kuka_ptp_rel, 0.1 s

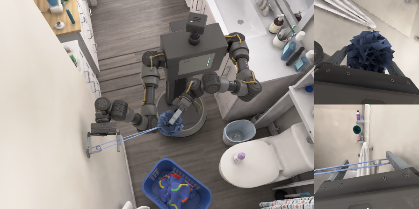R joints 80 13 35 108 46 -108 89, 570 -563 1502, 99 -10 3, -10 -96 24, 110. L joints 105 -10 -61 91 -52 -45 43, 511 -255 1480, 63 -77 -10, 26 8 96, 106. Torso joints 832. Camera 855 -358 2559, -38 6 -92, 23 97 -4

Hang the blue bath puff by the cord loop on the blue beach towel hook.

R: PTP_REL {A1 -0.27, A2 -0.10, A3 -0.89, A4 0.65, A5 -0.28, A6 -0.16, A7 1.02}
L: PTP_REL {A1 -0.27, A2 0.88, A3 0.25, A4 1.47, A5 -0.44, A6 -0.72, A7 0.66}
L: GRIP(97.0)
